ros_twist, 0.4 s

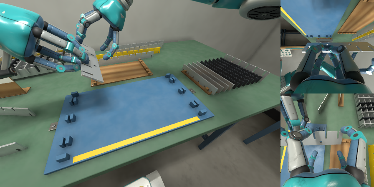R 497 -22 169, 1 69 -72, 71 -51 -48, 89, tips 0 -51 123, 51 0 123, 0 51 123, -51 0 124. L 410 10 162, 4 -76 -65, 71 48 -51, 3, tips 0 7 123, 8 0 122, 0 -9 122, -9 0 122. Base. Head -22 44. Camera 152 -31 270, 66 -27 -70, -38 -92 0

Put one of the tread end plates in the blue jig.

right_twist: {linear: {x: -0.002, y: -0.066, z: 0.067}, angular: {x: 0.00, y: 0.00, z: 0.00}}
right_gripper: {position: 0.089}
right_thumb: {thumb_x: 0.000, thumb_y: 0.000, thumb_z: 0.000}
right_index: {index_x: 0.000, index_y: 0.000, index_z: 0.000}
right_middle: {middle_x: 0.000, middle_y: 0.000, middle_z: 0.000}
right_ring: {ring_x: 0.000, ring_y: 0.000, ring_z: 0.000}
left_twist: {linear: {x: 0.000, y: 0.000, z: 0.000}, angular: {x: 0.00, y: 0.00, z: 0.00}}
left_gripper: {position: 0.000}
left_thumb: {thumb_x: 0.000, thumb_y: 0.000, thumb_z: 0.000}
left_index: {index_x: 0.000, index_y: 0.000, index_z: 0.000}
left_middle: {middle_x: 0.000, middle_y: 0.000, middle_z: 0.000}
left_ring: {ring_x: 0.000, ring_y: 0.000, ring_z: 0.000}
cmd_vel: {linear: {x: 0.000, y: 0.000}, angular: {z: 0.000}}
head: {pan: 0.00, tilt: 0.00}
